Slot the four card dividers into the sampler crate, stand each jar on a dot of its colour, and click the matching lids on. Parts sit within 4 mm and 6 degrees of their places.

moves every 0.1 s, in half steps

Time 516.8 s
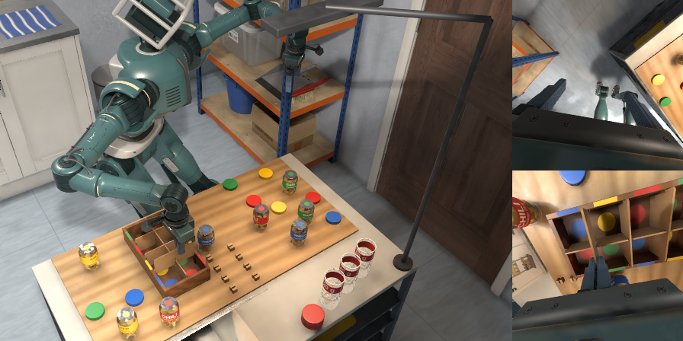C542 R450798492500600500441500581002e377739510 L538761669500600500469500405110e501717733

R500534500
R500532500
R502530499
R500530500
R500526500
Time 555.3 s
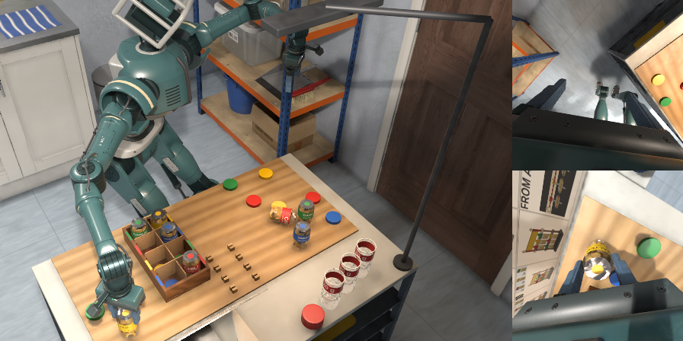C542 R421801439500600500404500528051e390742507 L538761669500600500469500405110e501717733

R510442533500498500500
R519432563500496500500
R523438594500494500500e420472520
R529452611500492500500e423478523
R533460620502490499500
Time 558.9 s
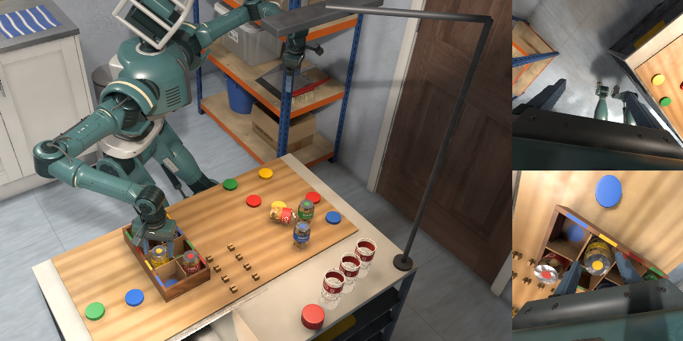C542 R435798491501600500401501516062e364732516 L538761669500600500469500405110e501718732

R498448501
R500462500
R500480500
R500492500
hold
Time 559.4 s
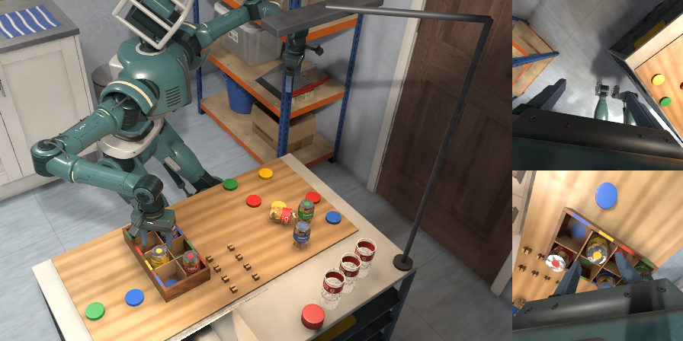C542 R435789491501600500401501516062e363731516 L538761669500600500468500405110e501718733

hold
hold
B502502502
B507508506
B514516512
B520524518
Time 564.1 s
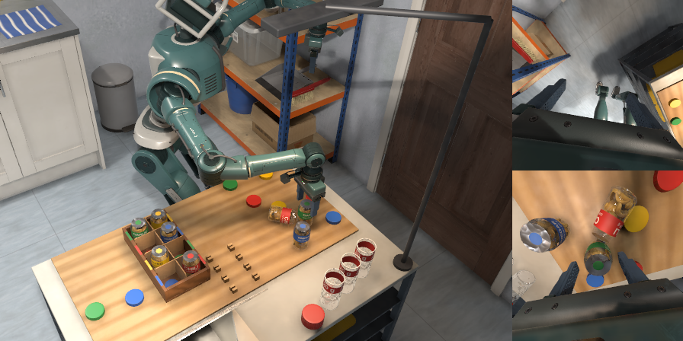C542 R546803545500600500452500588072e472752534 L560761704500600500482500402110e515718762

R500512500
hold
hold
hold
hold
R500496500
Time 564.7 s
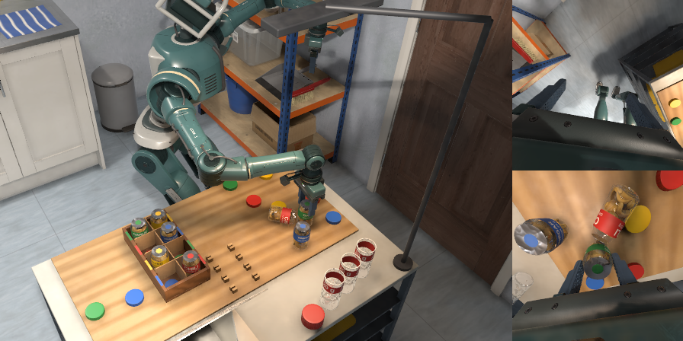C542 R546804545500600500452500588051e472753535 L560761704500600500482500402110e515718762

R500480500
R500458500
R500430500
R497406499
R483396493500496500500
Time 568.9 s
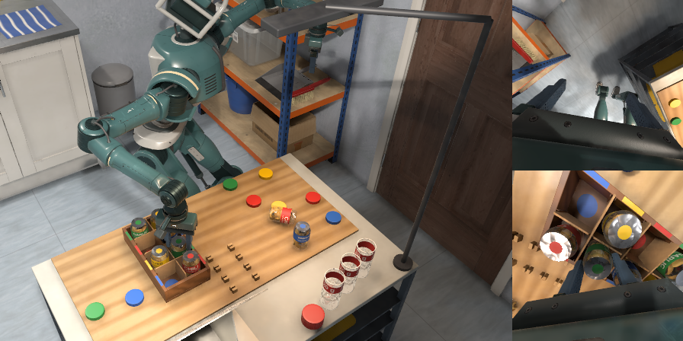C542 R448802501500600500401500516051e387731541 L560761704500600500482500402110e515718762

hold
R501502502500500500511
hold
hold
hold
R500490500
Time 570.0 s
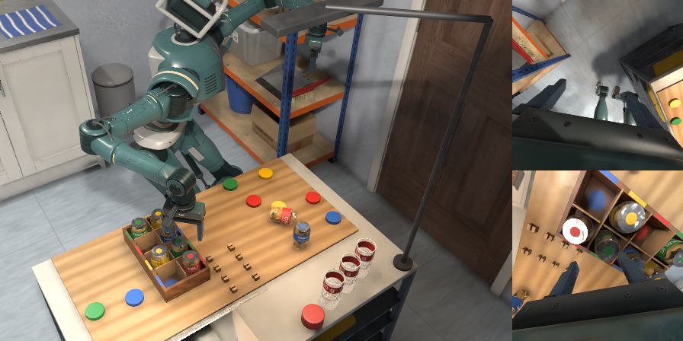C542 R457792503500600500401500516072e391731539 L560761704500600500482500402110e515718762

R621488529e580512450
R623492528e589520451
R625492529
R623492530
R623494530
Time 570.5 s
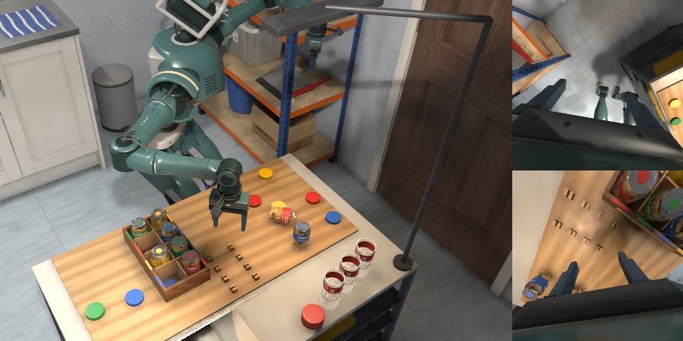C542 R489789511499600500401500516072e415736527 L560761704500600500482500402110e515718762

R623494530
R623492528
R621492529
R619492529e615510507
R616492528e612500517
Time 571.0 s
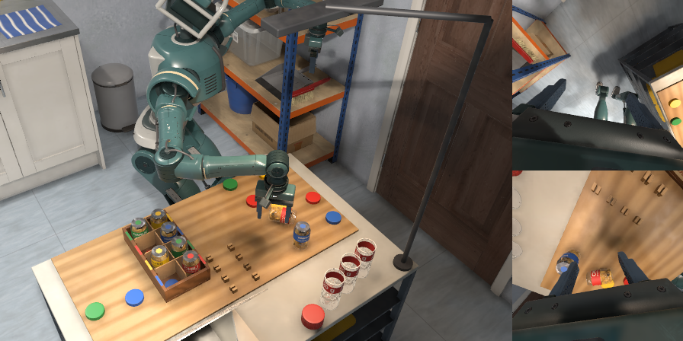C542 R521787519499600500401499516072e447741525 L560761704500600500482500402110e515718762

R604498524e600504524
R584508521e581504524
R553516513e551504518
R525520506e522508509
R507520502
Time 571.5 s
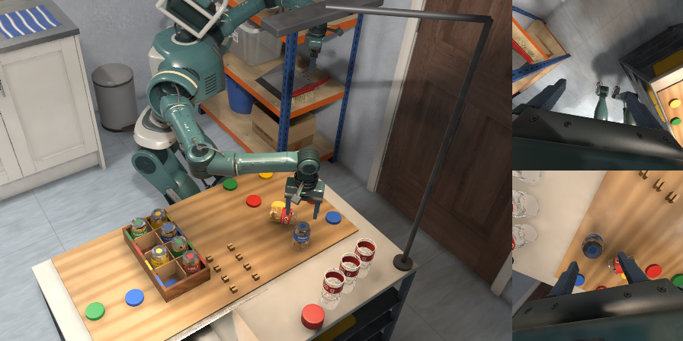C542 R540790523499600500401499516072e466742530 L560761704500600500482500402110e515717762

hold
hold
R499500498
hold
R504510494
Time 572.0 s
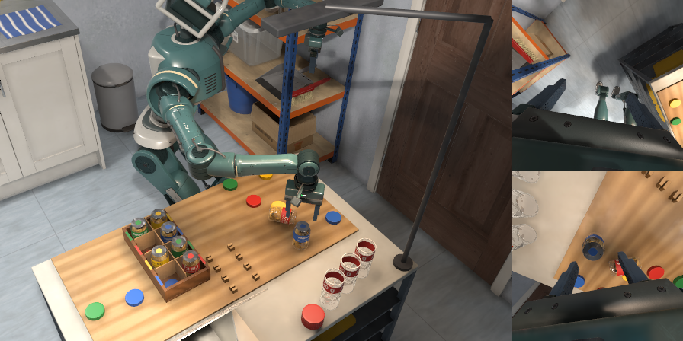C542 R540791523500600500401500516072e465742530 L560761704500600500482500402110e515717762

R510526486
R511542483
R505550492
R501548497
R500538500
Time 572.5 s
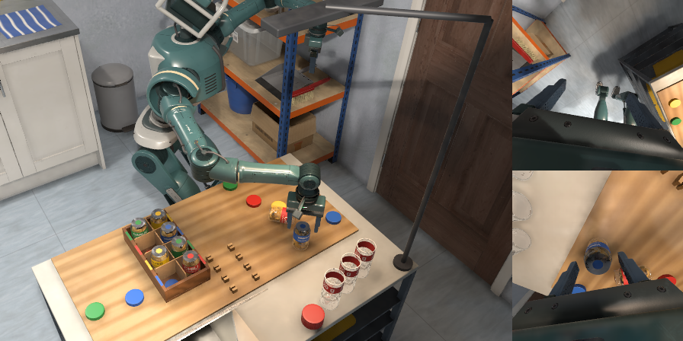C542 R542802521500600500401500516072e467746531 L560761704500600500482500402110e515717762

R500522500500502500477
R500510500
hold
hold
hold
hold
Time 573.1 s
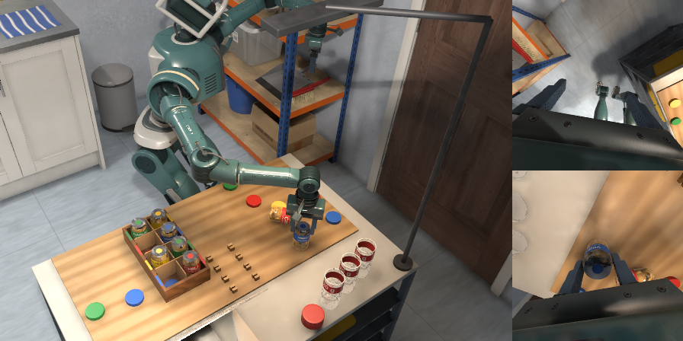C542 R542804521500600500401500517051e467747531 L560761704500600500482500402110e515717762

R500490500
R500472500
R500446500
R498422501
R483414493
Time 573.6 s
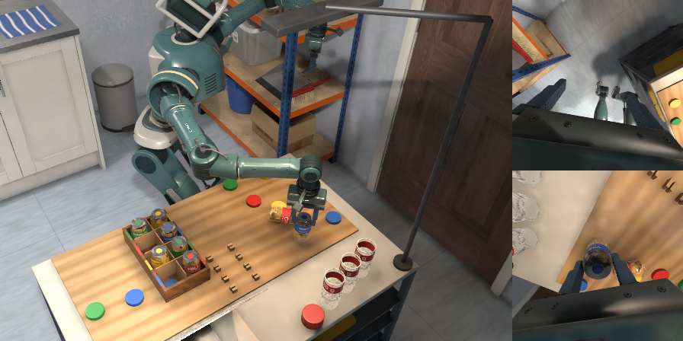C542 R541791521500600500401500517051e467743531 L560761704500600500482500402110e515717762

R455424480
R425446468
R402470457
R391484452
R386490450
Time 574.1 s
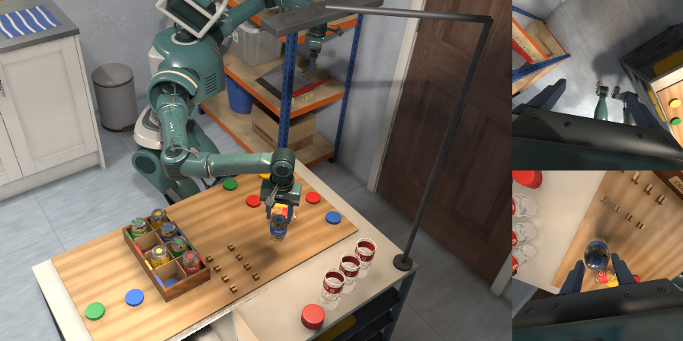C542 R519781510500600500401500517049e449739525 L560761704500600500482500402110e515717762

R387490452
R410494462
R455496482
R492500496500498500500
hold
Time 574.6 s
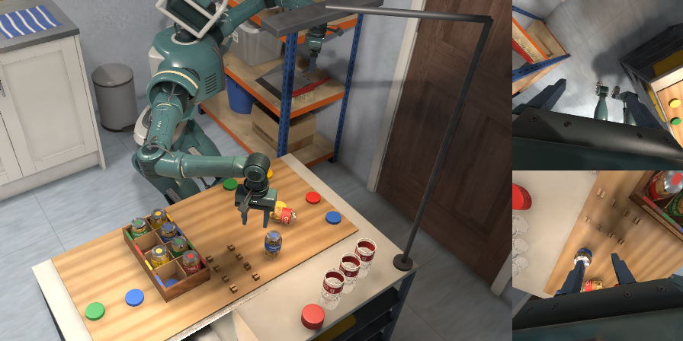C542 R504779504500600500401500516049e433738524 L560761704500600500482500402110e515717762

hold
R508490504
R520484510500500500523
R545508520
R563538526
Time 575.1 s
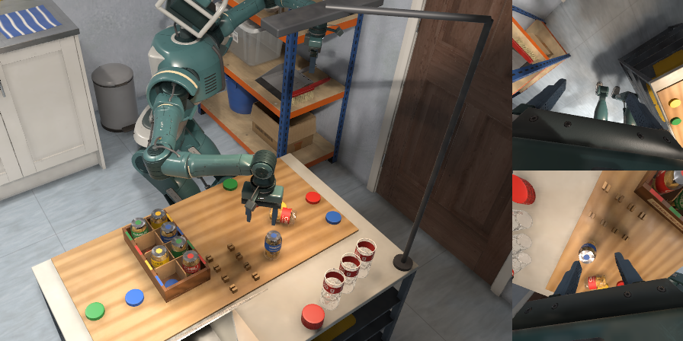C542 R511780507500600500401500516066e437738524 L560761704500600500482500402110e515717762

R563554526
R548552521
R526540512
R510528503
R502514499
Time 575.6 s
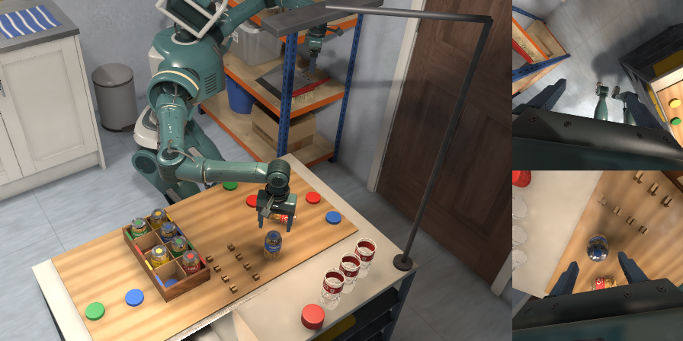C542 R519791511500600500401500516072e445741525 L560761704500600500482500402110e515717762

hold
hold
R500518500
R499538498
R499552498
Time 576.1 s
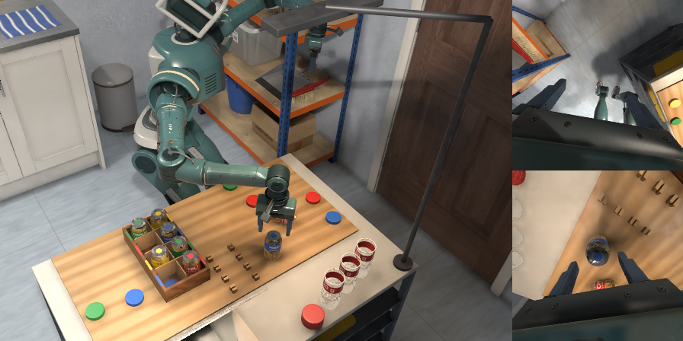C542 R519796511500600500401500516072e445742525 L560761704500600500482500402110e515717762

R499552498
R502540499
R502528499500502500475
R500514500
R498504501500500500500
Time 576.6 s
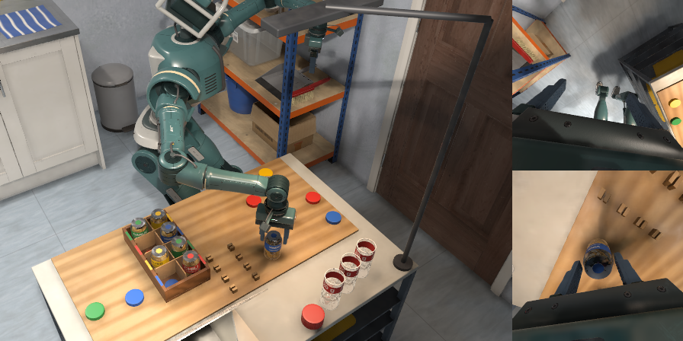C542 R519804511500600500401500517054e445744525 L560761704500600500482500402110e515717762

hold
hold
hold
R502496499
R500480500
R500460500
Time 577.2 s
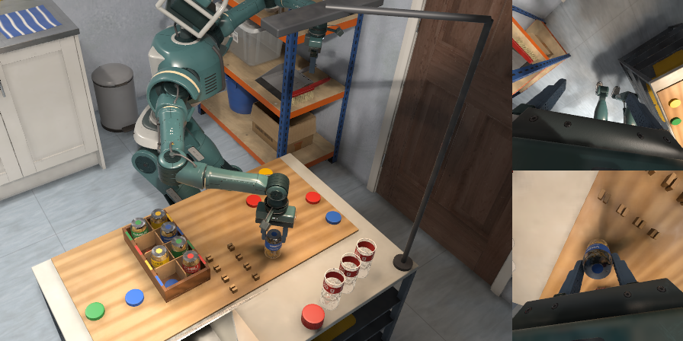C542 R519801511500600500401500516050e445744525 L560761704500600500482500402110e515717762

R498430501
R496406499
R473402489
R445414477
R412444462
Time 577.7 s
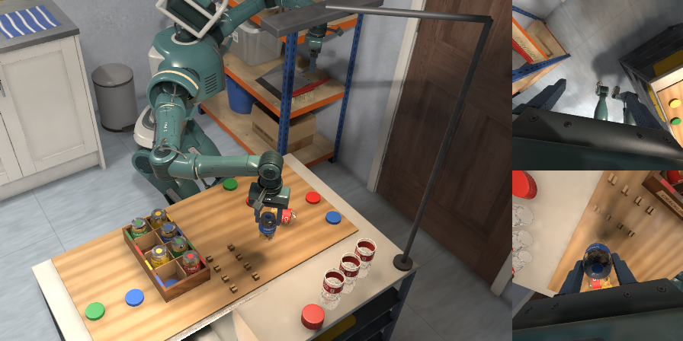C542 R511779507500600499401501516050e441739524 L560761704500600500482500402110e515717762

R392472454
R382486449
R382488449
R382490449
R384490450e422492520
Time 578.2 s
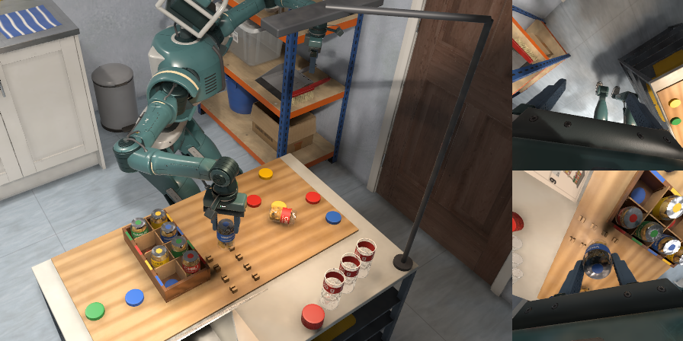C542 R481775494500600500401500516050e416735526 L560761704500600500482500402110e515717762

R382488449
R381488447
R386488450
R391490452
R409502460e464500519
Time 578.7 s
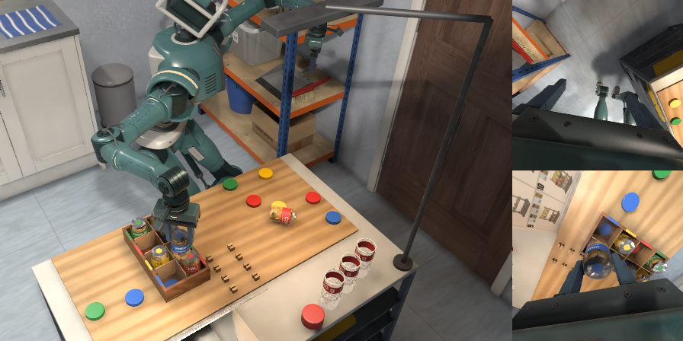C542 R451772480500600500401500516050e400733533 L560761704500600500482500402110e515717762

R434516471
R467524484
R487526494
R500518500
R500508500
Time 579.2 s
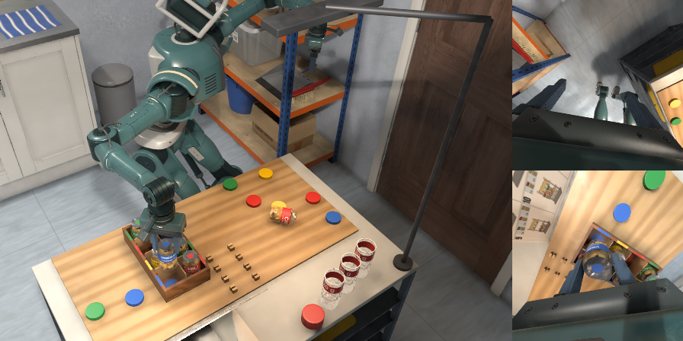C542 R444778477500600500401500516050e396733535 L560761704500600500482500402110e515717762

hold
R500500500
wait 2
R503516501
R503534501
R503556501
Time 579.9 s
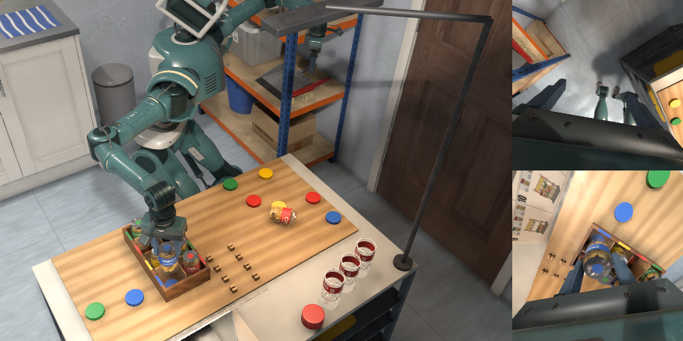C542 R444783477500600500401500516050e396733535 L560761704500600500482500402110e515717762

R502568499
R500572500e498510501
R500566500e500510500
R500552500e500508500
R500536500
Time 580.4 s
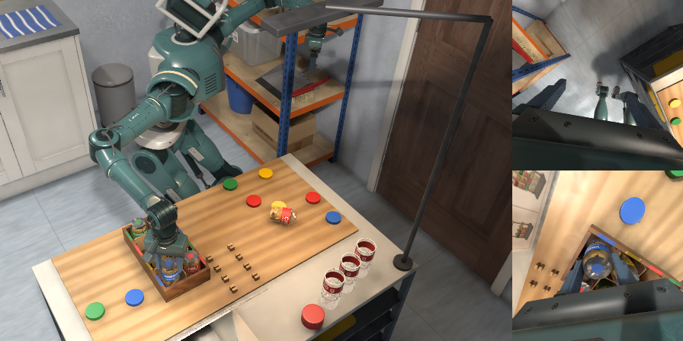C542 R444799477500600500401500516050e396735535 L560761704500600500482500402110e515717762

R502522499
R500516500
R500508500
hold
hold
R500504500500500500512
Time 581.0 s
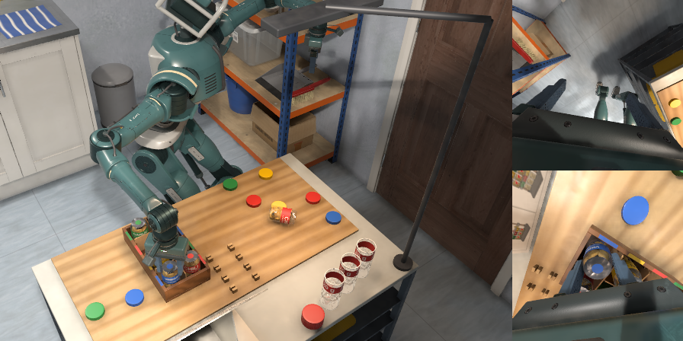C542 R445802477500600500401500516050e397735534 L560761704500600500482500402110e515717762

hold
hold
hold
R500496500
R500482500
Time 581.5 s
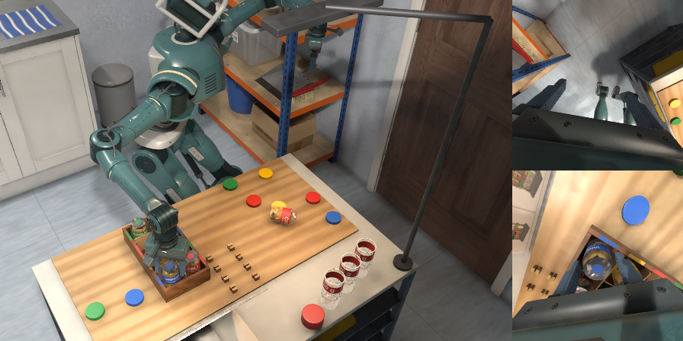C542 R445802477500600500401500516062e397735534 L560761704500600500482500402110e515717762

R501464502
R507436508502496499500
R519420519504488501510
R551438541511474500500e517504489
R580472563517460500500
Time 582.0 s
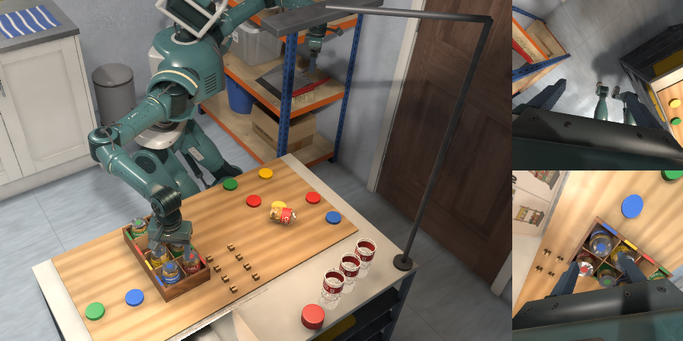C542 R450787482500600503400500507072e397734534 L560761704500600500482500402110e515717762

R595492574522452501500
R594500579520450503500
R597502580520448503500
R596502578521450505500
R594502579520450508500
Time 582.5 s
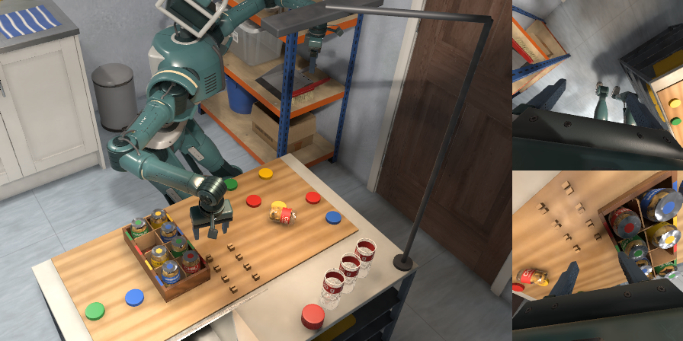C542 R475787502492598521407500463072e413736527 L560761704500600500482500402110e515717762

R591502576519450510500
R590502574517450511500
R592502573517452513500
R590504572516452514500
R589510570514454514500
